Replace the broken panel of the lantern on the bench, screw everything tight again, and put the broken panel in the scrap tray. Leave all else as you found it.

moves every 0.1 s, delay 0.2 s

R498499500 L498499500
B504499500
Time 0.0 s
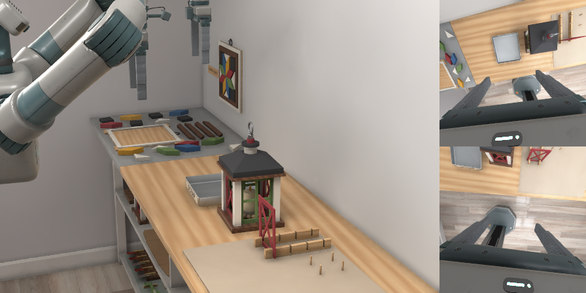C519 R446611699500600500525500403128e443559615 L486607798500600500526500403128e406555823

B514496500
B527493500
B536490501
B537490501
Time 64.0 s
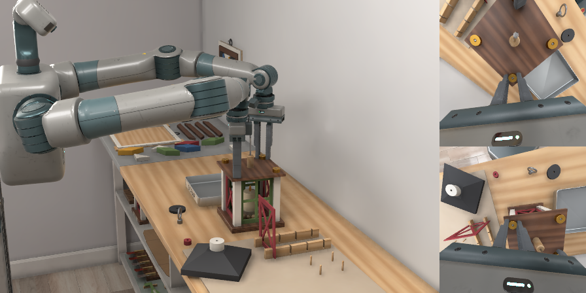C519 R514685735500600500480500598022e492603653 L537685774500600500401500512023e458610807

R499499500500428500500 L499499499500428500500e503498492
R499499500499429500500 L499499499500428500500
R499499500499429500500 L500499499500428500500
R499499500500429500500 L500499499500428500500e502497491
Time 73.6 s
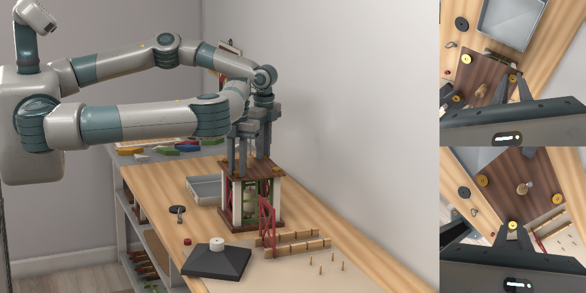C519 R514684735500600500594500466022e494613652 L537684774500600500559500581023e457599801

hold
hold
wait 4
R499499501500508499510 L498499500500508500510
R499499501500518499509 L498499500500519500509
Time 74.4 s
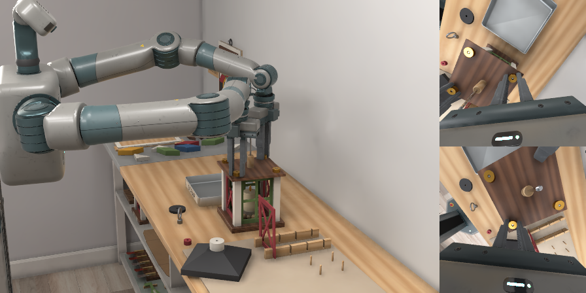C519 R514684735500600500595500470022e494613652 L537684774500600500556500583023e457599801

R499499500500537499500 L498499500500538500500
R498499500500554500500 L498499500500554500500e503510499
R498499500500565500500 L498499500500565500500
R499499500500570500500 L498499500500570500500
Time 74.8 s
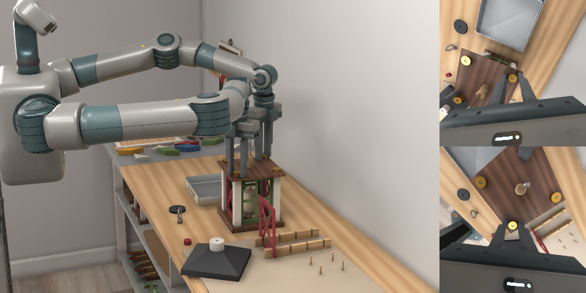C519 R514684735500600500580500439031e494613652 L537684774500600500581500559032e457600802

R499499500500571500500 L498499500500571500500e503513500
R499499500500572500500 L499499501500571500500
R499499500500572500500e500496504 L499499501500571500500
R499498500500572500500 L498499501500572500500
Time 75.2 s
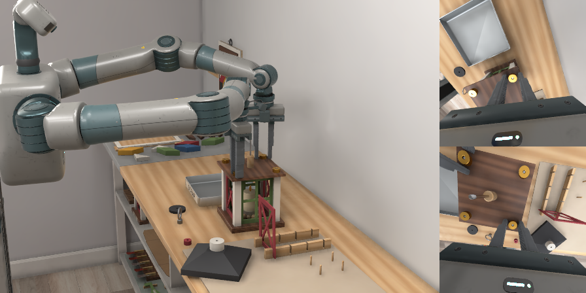C519 R514684735500600500511500401031e493612653 L537684774500600500598500482032e457603804

R499498500500572499500 L498499500500572500500e503510498
R498499500500572499500 L498499500500572500500
R498500500500571500500 L498499500500572500500
R498499500500571500500e499494503 L498499500500572500500e504510497
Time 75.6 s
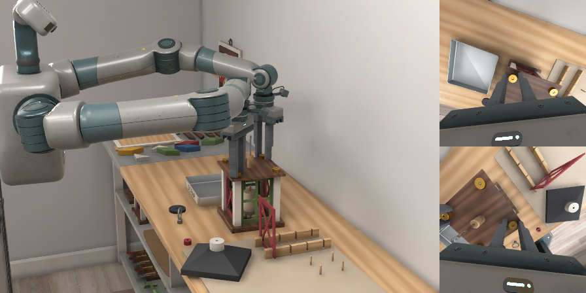C519 R514684735500600500434500425031e493610653 L537684774500600500553500415032e457605805

R499499500500572500500 L498499500500571500500
R499498500500572499500 L499499500500571500500
R499499500500572499500 L498499500500571500500e503510496
R499499500500571499500 L498499500500572500500
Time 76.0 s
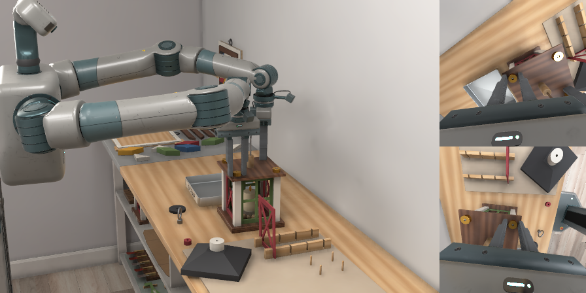C519 R514684735500600500400500498031e493607653 L537684774500600500473500404032e457607806

R499499500500571500500 L498499500500572500500e502507496
R499499500500572500500 L498499500500572500500
R498499500500572500500e499493504 L499499500500572500500
R498499500500572499500 L499499500500572500500
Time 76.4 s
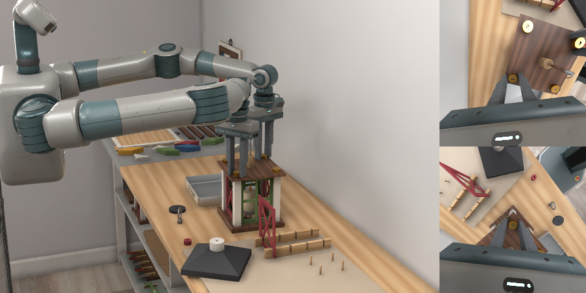C519 R514684735500600500431500572031e493605654 L537684774499600500411499455032e458609806

R498499500500572499500 L499499500500571499500e503506496
R499498500500572499500 L498499500500571500500
R499499500500571500500 L498499501500571500500
R499499500500571500500e498491506 L498499500500572500500e502506497
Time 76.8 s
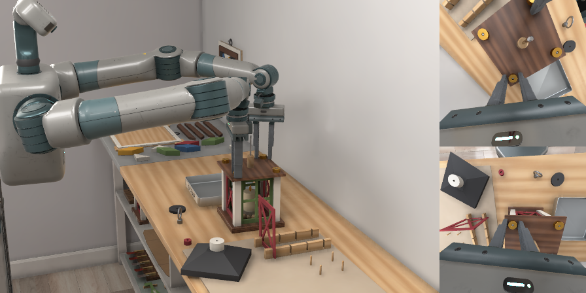C519 R514684735500600500507500600031e492602654 L537684774500600500406500535032e458611807

R499499500500571500500 L498500500499572500500
R499499500500572500500 L499499500499572500500
R498499500500572499500 L498498500499572500500e502506496
R498499500500567500500 L498499500500566500500
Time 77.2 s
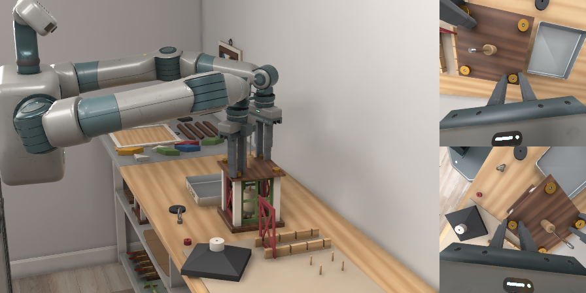C519 R514684735500600500578500563031e491598655 L537684774499600500462500593032e458612807

R499499500500541500500 L498499500500541499500
R499499500500508500469 L498499500500508499468
R499499500500472500500 L499499500500473500500
R499499500500448500500 L499499500500448500500e502499493
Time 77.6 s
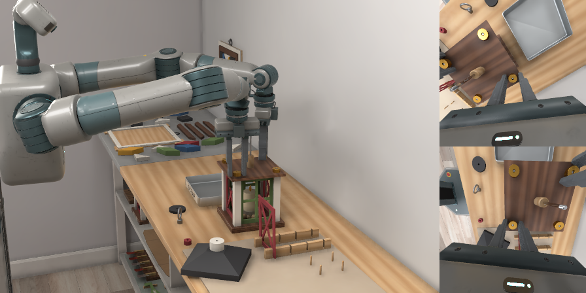C519 R514684735500600500599500513023e491596655 L537684774500600500516500599023e458613808

R499499500500435500500 L499499500500435500500
R499499500500430500500 L499499500500429500500
R499499500500429500500 L499499500500428500500e501498494
R499499500500428500500 L499499500500428500500
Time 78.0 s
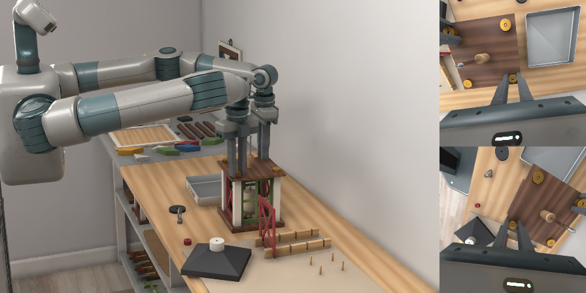C519 R514684735500600500571500571023e492600655 L537684774500600500453500588023e458612807

R499499500500428500500e502509501 L499499500501428500500
R499499500500428500500 L499499500501428500500
R499499500500428500500 L498499500501428500500e502498493
R499499500500428500500 L498499500501429500500
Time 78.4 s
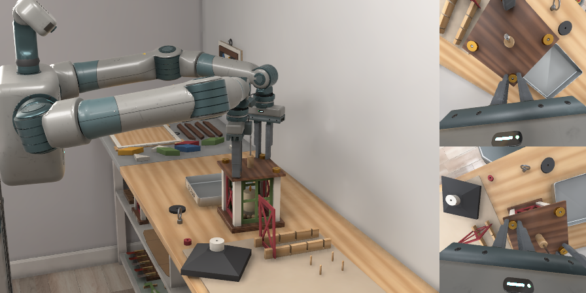C519 R514684735500600500496500600023e492603654 L537684774500600500403500524023e458611807

R499499500500429500500 L498499500501429500500e501497493
R499499500500429500500 L498499500500428500500
R499499500500429500500 L498499500500428500500e502497493
R499499501500428500500 L498499500500428500500
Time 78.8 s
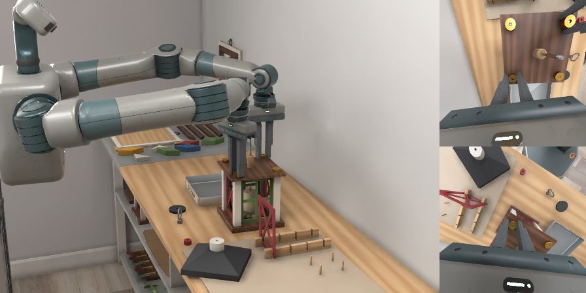C519 R514684735500600500424500565023e493606653 L537684774500600500416500445023e458609806

R499499501500428500500 L498499500500428500500
R499499501500428500500 L498499500500428500500e502498493
R499499501500428500500e501506503 L498499500500428500500
R499499500500428500500 L498499500500429500500
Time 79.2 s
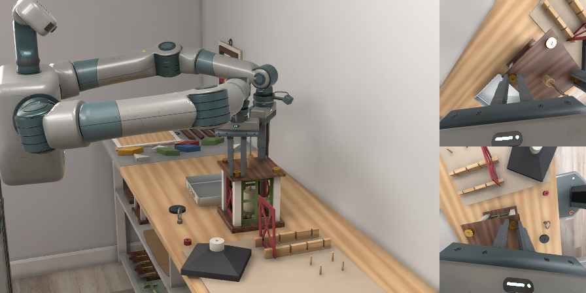C519 R514684735500600500401500487023e493609653 L537684774500600500484500401023e457607806

R499499500500428500500 L498499500500429500500
R499499500500428500500 L498499500500429500500e502497492
R498499500500428500500 L498499500500428500500
R498499500500429500500 L498499500500428500500
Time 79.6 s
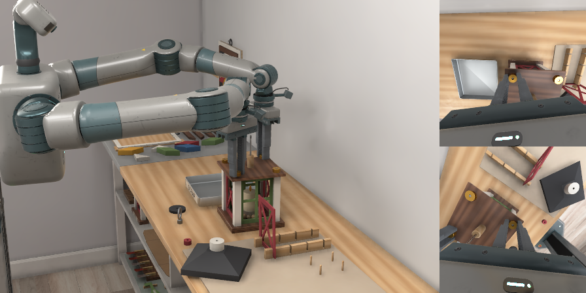C519 R514684735500600500443500418023e493610652 L537684774500600500562500421023e457605805

R498499500499429500500 L498499500500428500500e503498491
R498499500499428500500 L498499500500428500500
R498499500500428500500e501505504 L498499500500428500500
R498499500500428500500 L498499500500428500500
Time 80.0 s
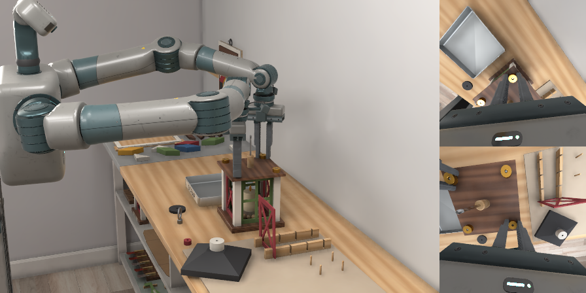C519 R514684735500600500521500402023e493612652 L537684774500600500600500493023e457602804

R498499500499428500500 L498499500500428500500e503496489
R498499500499432500500 L498499500500432500500
R498499500500451500500 L498499500500451500500
hold
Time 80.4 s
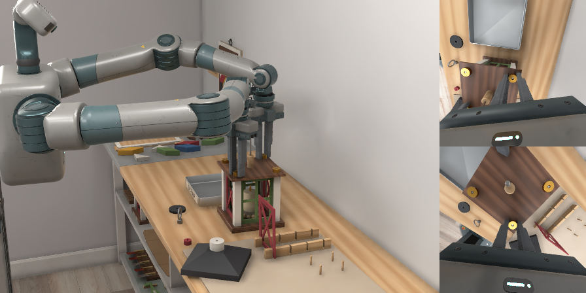C519 R514684735500600500586500449023e494614652 L537684774500600500573500568023e457599802

hold
hold
hold
hold
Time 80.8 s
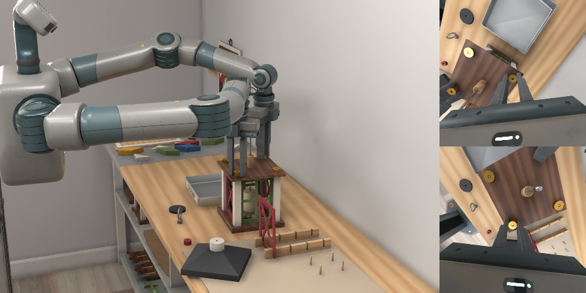C519 R514684735500600500595500470023e494614652 L537684774500600500556500583023e457599802

hold
hold
L498499499
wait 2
R499499500500508500510 L498499499500508500510
R499499500500518500509 L498499499500518500509
R499499500500537500500 L498499499500537500500e503509497
R499499500500554500500e500496504 L498499501500554500500
R499499500499566500500 L498499501500566500500
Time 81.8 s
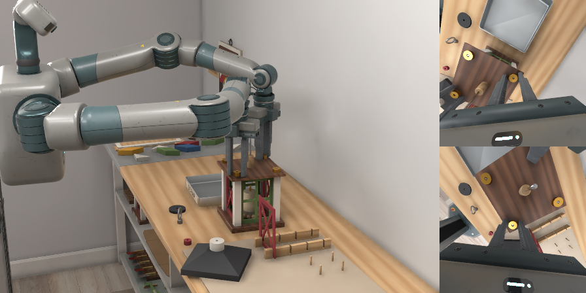C519 R514684735500600500589500454032e494614652 L537684774500600500570500572032e457600802

R499499500499570500500 L498499501500570500500
R498499501500571500500 L498499501500571500500e503512500
R499499501500572499500 L499499501500571500500
R499499500500572499500 L499499500500572500500
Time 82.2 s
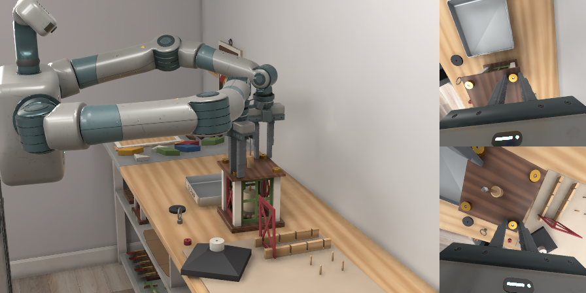C519 R514684735500600500531500405032e493612653 L537684774500600500600500502032e457602804

R499499499500572499500 L498500500500572500500e504512498
R498499500500571500500 L498499500500572500500
R498499500500571500500e499494501 L498499500500572500500
R498499500500572500500 L498499500500572500500
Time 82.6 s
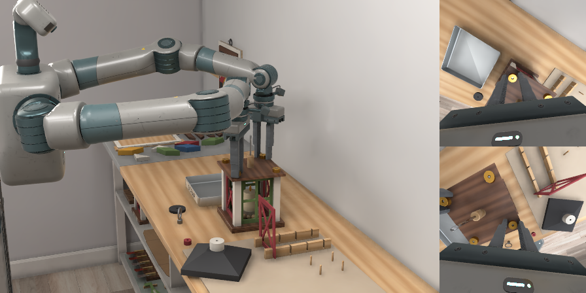C519 R514684735500600500451500413032e493611653 L537684774500600500569500428032e457604805

R499499500500572499500 L498499500500571500500e504510496
R499498501500572499500 L499499500500571500500
R499498500500571499500 L499499501500571500500
R499499500500571500500 L498499500500572500500e503509496
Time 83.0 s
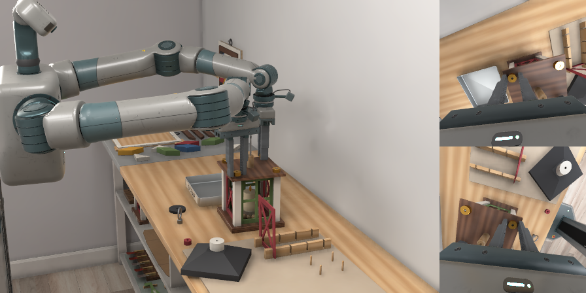C519 R514684735500600499403500478032e493608653 L537684774500600500494500400032e457607806

R499499500501572500500 L498499500500572500500
R499499500501572499500 L498499500500572500500
R498499500500572499500e499492503 L498499500500572500500e502508496
R498499500500571500500 L498499500500572500500
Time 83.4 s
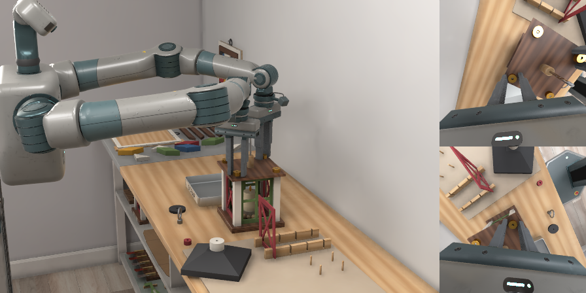C519 R514684735500600500418500557032e493606653 L537684774499600500422500437032e458609806

R499499500500571500500 L499498500500572499500
R499499500500572500500 L498499500500572500500e502507496
R499499500500572500500 L499499501500571500500
R499498500500572500500 L498500500500571500500e502505496
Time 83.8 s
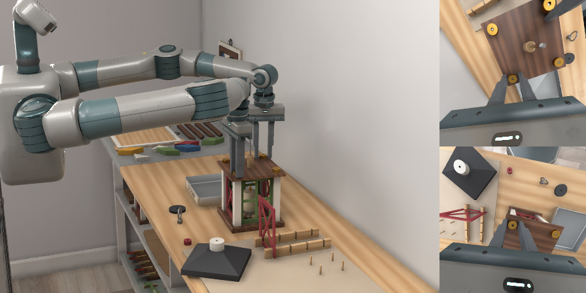C519 R514684735500600500486500599032e492603654 L537684774500600500401500516032e458611807

R499499500500571500500e498490506 L498499500499571500500
R498499500500571500500 L498499500499572500500
R498499500499572500500 L498499500500572500500e502507496
R498499500499572500500 L499499500500572500500
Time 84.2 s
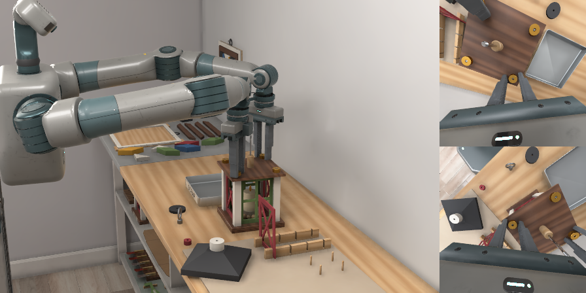C519 R514684735500600500563500578032e491600654 L537684774499600500444500583032e458612807

R499499500499567500500 L499499500500567500500
R499499500500541499500 L499499500500541500500
R499499500500508499468 L498499500500508500468e500500496
R498499500500472500500 L498499500500472500500
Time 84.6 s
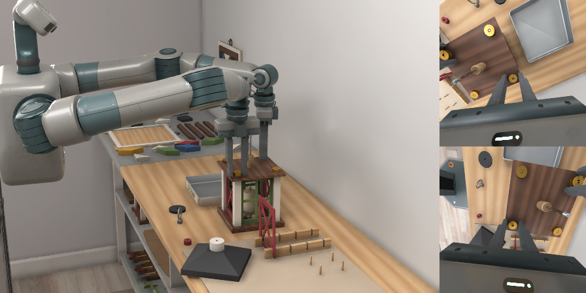C519 R514684735500600500599500512032e491596656 L537684774499600501517500598029e458613807

R499499500500448500500 L498498499500448500500
R499499500500435500500 L498498499500435499500e501498496
R499499500500430500500 L498498499500430499500
R499499500500429500500 L498498499500429499500
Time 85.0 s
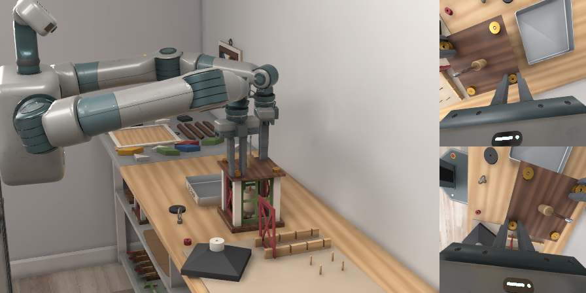C519 R514684735500600500583500555023e491598655 L537684774499600500472499596022e458612807

R499499500500428500500 L498498499500428500500e502499493
R499499500500428501500 L498498499500428500500
R499499500500428501500 L498498499500428500500
R499499500500428500500e502509503 L498498499500428500500e502497493
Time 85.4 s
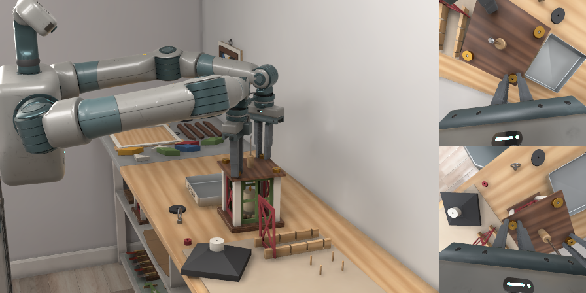C519 R514684735500600500516500599023e492602654 L537684774500600500410500544022e458611807

R499499500500428500500 L498498499500428500500
R499499501500428500500 L498498499500429500500
R499499501500429500500 L498498499500429500500e502497493
R499499501500429500500 L498498499501429500500
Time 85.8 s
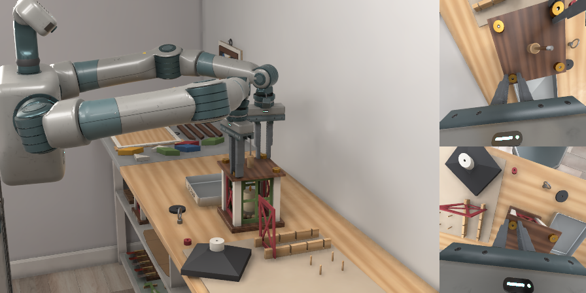C519 R514684735500600500438500578023e492605653 L537684774500600500407500464022e458609806

R499498501500428500500 L498498499501428500500
R499498501500428500500 L498498499501428500500e502499492
R499498501500428500500 L498498499500428500500
R499498501500428500500 L498498499500428499500e501495494
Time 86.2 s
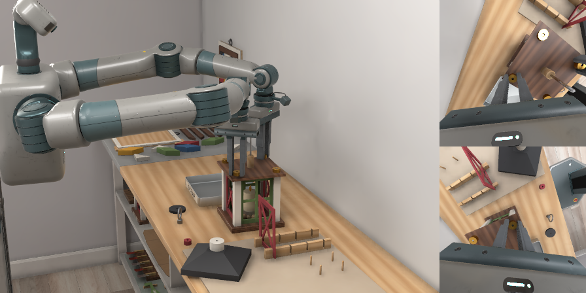C519 R514684735500600500400500497023e493608653 L537684774499600500473500404022e458608806

R499498501500428500500 L498498499501428500500
R498498501500428500500e501505504 L498498499501428500500
R498498501500429500500 L498497499500428500500
R498498501500429500500 L498497499500429500500e502497492
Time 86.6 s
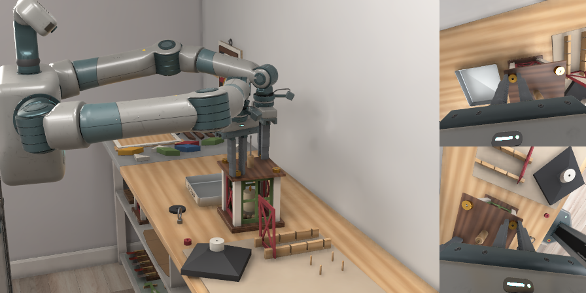C519 R515684735500600500427500431023e493610652 L537684774500600500544500410022e457605805

R498497501500428500500 L498497499500429500500
R498497501500428500500 L498497499501429500500e501495489
R498497501500428500500 L498497499501428500500
R498497500500428500500 L498497499500428500500
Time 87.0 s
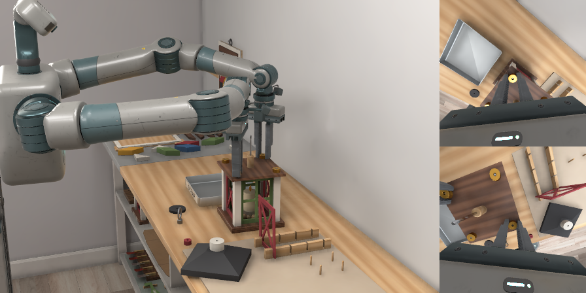C519 R515684735500600500501500400023e493612652 L537684774500600500596500471022e457603805

R498497500500428500500 L498497499500428500500e502497490
R498497500500428500500 L497497500500428500500
R498497500500432500500 L498497500500432500500
R498497500500451500500 L498497500500451500500
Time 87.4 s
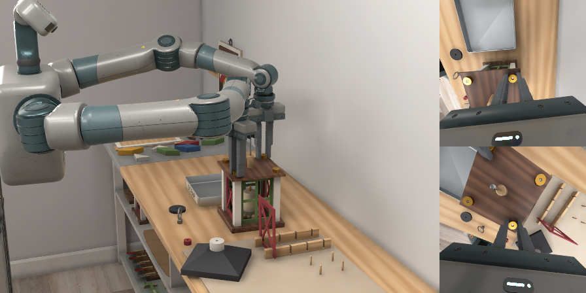C519 R514684735500600500575500433023e494614652 L537684774500600500586500552022e457600803

Re500499503
hold
hold
hold
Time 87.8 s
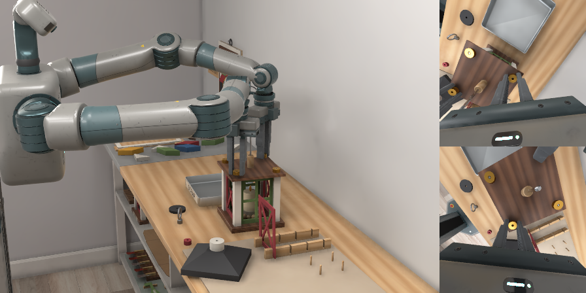C519 R514683735500600500596500470023e494613652 L537683774500600500556500583022e457600802

hold
R499491500 L496489500500501500500e500496496
R498483499499502500500 L493480501500503500500e496488500
R494477496500504500500 L480475505500508500500
R488478492500506500500 L464479509500513500500
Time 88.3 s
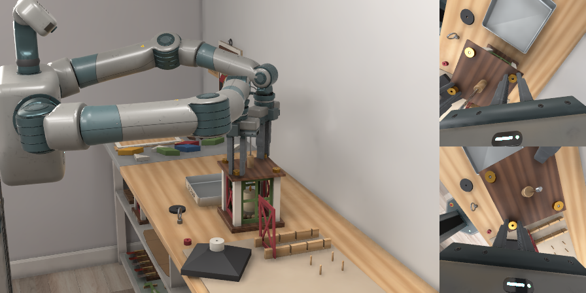C519 R514682735500600500595500470023e493612652 L537682774500600500557500582022e457597802

R481486486500509500500 L449489514500519500500
R476495482500511500500 L439499516500522500500
R472508479499513500500 L435509517500524501500e470485551
R470519477500514500500 L433515517500525501500e470489548
